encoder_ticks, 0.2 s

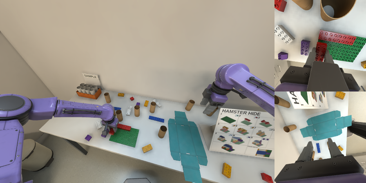R joints 104 79 91 110 -35 -130 4, 443 -378 307, 0 0 -100, -97 26 0, 51. L joints 109 33 43 106 -66 -61 64, 458 161 60, -1 0 -100, -27 -96 0, 30. Torso joints 797. Base. Camera 134 -4 719, 73 -2 -68, -3 -100 0
3235,2946,3087,3301,1649,569,2096,51,3285,2423,2542,3257,1297,1357,2780,30,797,0,0,2048

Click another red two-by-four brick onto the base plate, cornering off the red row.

3234,2947,3087,3301,1649,569,2096,51,3281,2414,2542,3254,1291,1365,2792,21,797,0,0,2048
